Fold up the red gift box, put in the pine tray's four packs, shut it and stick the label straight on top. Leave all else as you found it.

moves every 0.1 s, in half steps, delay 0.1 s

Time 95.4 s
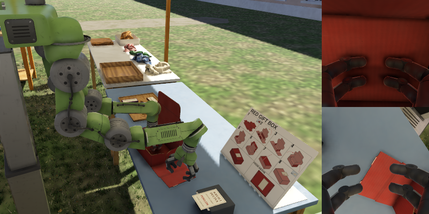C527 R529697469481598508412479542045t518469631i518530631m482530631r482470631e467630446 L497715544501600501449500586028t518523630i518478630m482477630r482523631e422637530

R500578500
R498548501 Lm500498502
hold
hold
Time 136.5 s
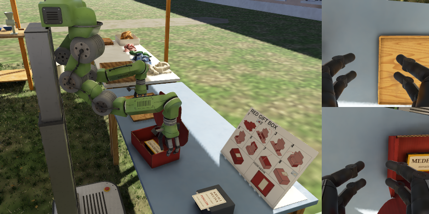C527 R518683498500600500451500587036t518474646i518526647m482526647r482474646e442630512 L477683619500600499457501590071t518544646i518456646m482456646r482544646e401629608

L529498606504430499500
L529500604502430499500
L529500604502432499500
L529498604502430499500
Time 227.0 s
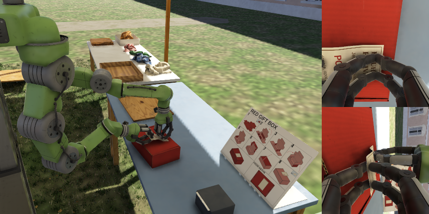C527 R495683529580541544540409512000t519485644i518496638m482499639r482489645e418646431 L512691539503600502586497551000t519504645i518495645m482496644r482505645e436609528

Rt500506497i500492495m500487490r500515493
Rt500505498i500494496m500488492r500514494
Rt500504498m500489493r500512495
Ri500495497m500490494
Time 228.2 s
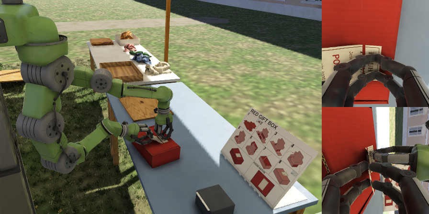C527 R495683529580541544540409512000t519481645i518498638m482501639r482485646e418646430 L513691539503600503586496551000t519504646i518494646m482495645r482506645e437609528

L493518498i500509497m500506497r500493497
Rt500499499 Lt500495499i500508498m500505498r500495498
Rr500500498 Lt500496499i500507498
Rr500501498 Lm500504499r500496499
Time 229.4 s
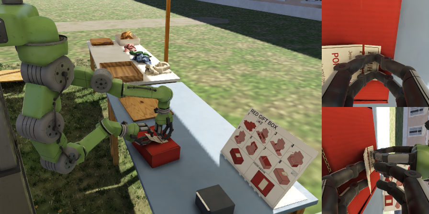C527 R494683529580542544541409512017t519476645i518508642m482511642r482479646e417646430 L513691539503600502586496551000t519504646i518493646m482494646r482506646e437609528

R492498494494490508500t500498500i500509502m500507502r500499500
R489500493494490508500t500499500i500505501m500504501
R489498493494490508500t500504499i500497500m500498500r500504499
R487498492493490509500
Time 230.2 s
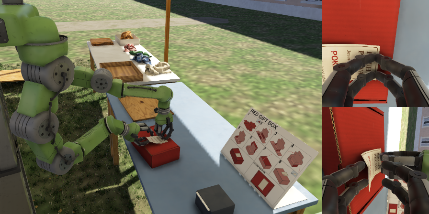C527 R491684527568553550548416524027t518475646i518518646m482519646r482479646e415644426 L513691539503600502586496552000t519504647i518493646m482494646r482507646e437609528

hold
hold
hold
hold
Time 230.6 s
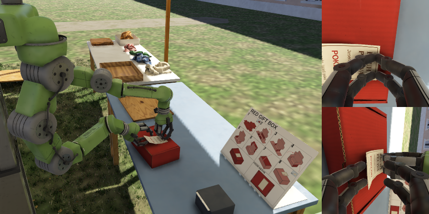C527 R490684527566556551550417527031t518476646i518523647m482523646r482477647e415644426 L513691539503600503586496552000t519505647i518493646m482494646r482507646e437609528

hold
R501502502
R503502501
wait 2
R496500499
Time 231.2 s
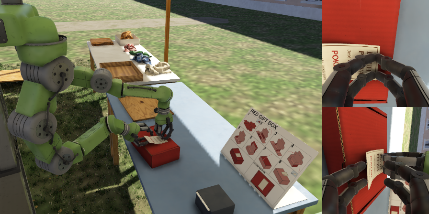C527 R490684527566556551550417527031t518476646i518523647m482524647r482477647e415644426 L513691539503600503586496552000t519505647i518493646m482494646r482507646e437609528

R477494489500504500500
R457486475500508500500t500497500i500504500m500504500r500496500
R459474457497508499500t500491500i500509500m500509500r500491500
R476462439495506498500t500486500i500514500m500514500r500486500 L493516498
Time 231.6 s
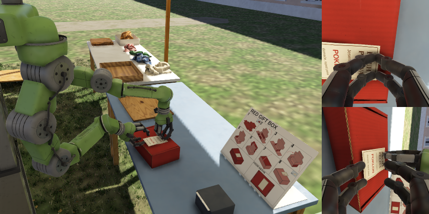C527 R485682523568556548550417525035t518474646i518525647m482525647r482475647e414643423 L513691539503600502586496552000t519505647i518493646m482494646r482507646e437609528

R499446420493504498500t500483500i500517500m500517500r500483500 L493502498
R515436405493504498500t500483500i500519500m500519500r500481500 L490488497
R520436408492502496500t500482500i500519500m500519500r500481500 L476486487
R515444423494502496500t500482501i500519500m500519500r500481500 L462490475
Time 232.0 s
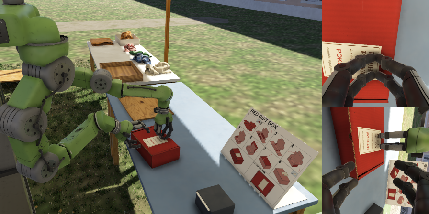C527 R485671505569557544550418528074t518454646i518544647m482545647r482455647e408638411 L512690539503600502586497552000t519505647i518493647m482494646r482507647e436609528

R507464453497502497500t500482500i500519499m500519499r500481499 L465510480
R500486483t500481500i500519500m500519500r500481500 L485524493
Ri500515500m500515500r500485500 L498522501
Ri500509500r500491500 L501512502
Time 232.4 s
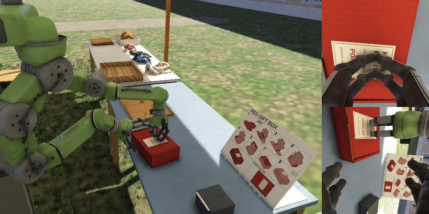C527 R486664497570557542549418529122t518430647i518569647m482569647r482431647e401634406 L507691535503600502586496551000t519505647i518493647m482494646r482507647e430613526

R503502501t500498500 L498498501
L496486499
L480484490
L464492481
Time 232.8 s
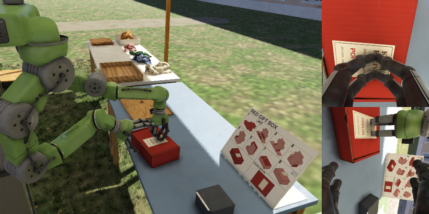C527 R487665497570557542550418529126t518426647i518574647m482574647r482426647e401634406 L507690535503600502586497551000t519505647i518493647m482494646r482507647e430613526

L467512484
L485524493
L497520499
L501510502
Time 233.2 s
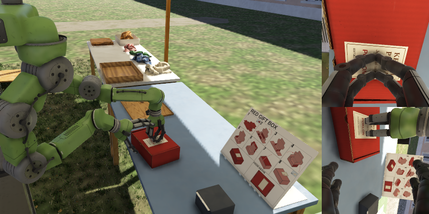C527 R486664497570557542549418529126t518426647i518574647m482574647r482426647e401634406 L502691533503600502586496552000t519505647i518493647m482494646r482507647e424616524

R503502501 L498498501
L496484499
L480482490
L464490481e462520490
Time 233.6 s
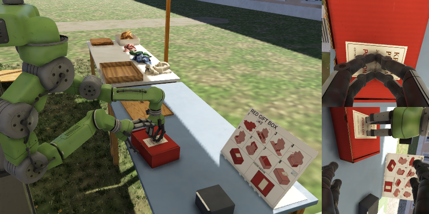C527 R487665497570557542549418529126t518426647i518574647m482574647r482426647e401634406 L502689533503600502586497552000t519505647i518493647m482494646r482507647e424616524

L467512484
L485526495
L498522501
L501510502
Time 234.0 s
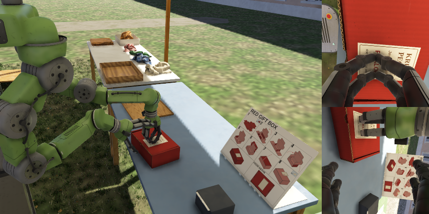C527 R486664497570557542549418529126t518426647i518574647m482574647r482426647e401634406 L497691530503600502586496551000t519505647i518493647m482494646r482507647e419620523

L498496501
L496484499
L480482492
L464490483
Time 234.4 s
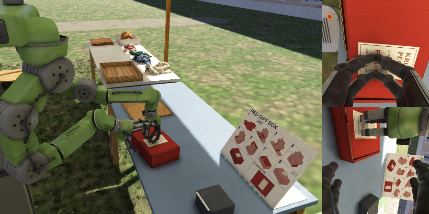C527 R487665497570557542549418529126t518426647i518574647m482574647r482426647e401634406 L497689530503600502586497552000t519505647i518493647m482494646r482507647e419619523

L469512485
L487524494
L497520499
L500506500
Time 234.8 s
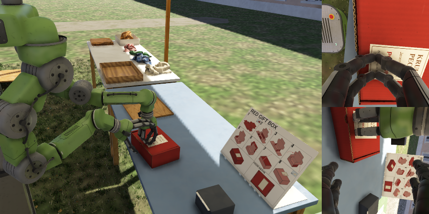C527 R486664497570557542549418529126t518426647i518574647m482574647r482426647e401634406 L492691527503600502586496551000t519505647i518493647m482494646r482507647e414622522

L498484501
L497456503
L489432512501500496500
L475426526504500492500t500497499i500505498m500502499r500498499
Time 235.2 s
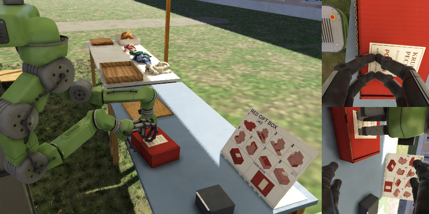C527 R487665497570557542549418529126t518426647i518574647m482574647r482426647e401634406 L492686528503600502586496551000t519505647i518493647m482494646r482507647e413620522

L459428545507500491500t500513504i500489503m500487504r500513504
L448430563509500488500t500543506i500457505m500456506r500544506
L445434571508500487500t500561502i500436500m500436501r500563501
L447438572510500486500t500552496i500444496m500445496r500554496
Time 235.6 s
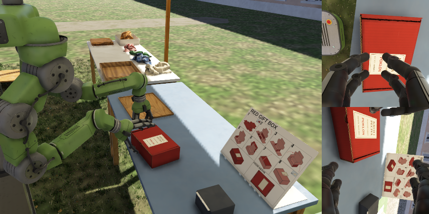C527 R487665497570557542549418529126t518426647i518574647m482574647r482426647e401634406 L484671538512599507585486551044t519531653i518471653m482470653r482530653e403619523

L453444564509500488500t500532492r500532493
L459452551507500491500t500514495
L475472530t500505498
hold
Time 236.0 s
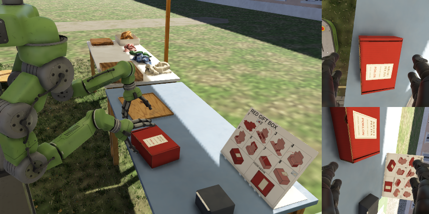C527 R487665497570557542549418529126t518426647i518574647m482574647r482426647e401634406 L475660551521597512583476550126t519575647i518427647m482427647r482573647e391620525

hold
hold
hold
hold
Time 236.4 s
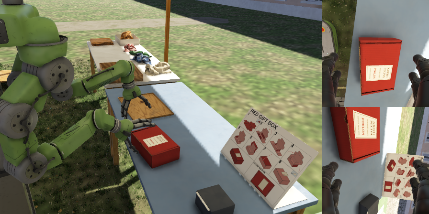C527 R487665497570557542549418529126t518426647i518574647m482574647r482426647e401634406 L475659551520597512583476550126t519575647i518426647m482426647r482574647e390619525

L497498499
R497498497
hold
R497498499
hold
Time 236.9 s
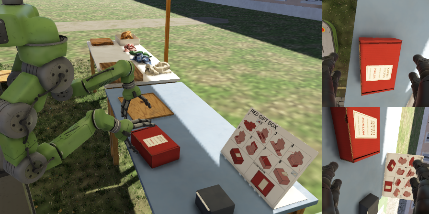C527 R487665497570557542549418529126t518426647i518574647m482574647r482426647e401634406 L475659551520597512583476550126t519575647i518426647m482426647r482574647e391619525

hold
hold
hold
hold
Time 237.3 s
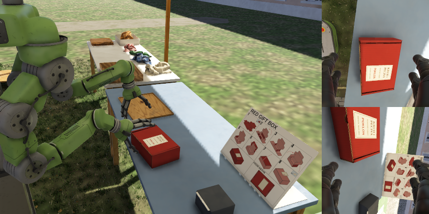C527 R487665497570557542549418529126t518426647i518574647m482574647r482426647e401634406 L475659551520597512583476550126t519575647i518426647m482426647r482574647e391619525

hold
hold
hold
hold
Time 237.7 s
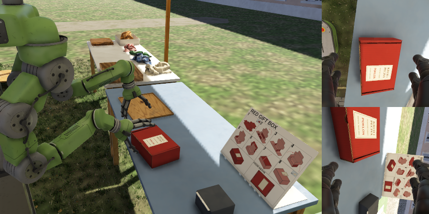C527 R487665497570557542549418529126t518426647i518574647m482574647r482426647e401634406 L475659551520597512583476550126t519575647i518426647m482426647r482574647e391619525

done
